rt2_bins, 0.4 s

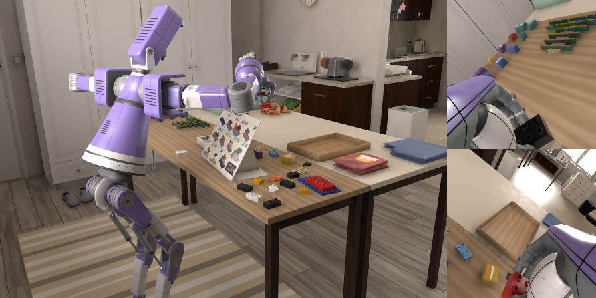R 491 -342 1130, 0 0 -100, 98 -17 0, 26, tips 14 26 124, 24 67 125, 6 67 125, -10 44 55. L 398 523 966, 0 0 -100, -70 -71 0, 26, tips 15 -27 124, 24 -68 125, 6 -68 125, -10 -43 56. Base. Camera -979 -1483 1498, 69 66 -30, 69 -73 -3

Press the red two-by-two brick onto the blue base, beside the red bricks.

0 145 55 98 129 127 114 226 128 128 128 128 128 128 128 128 128 128 128 128 128 128 128 128 128 128 226 128 128 128 128 128 128 128 128 128 128 128 128 128 128 128
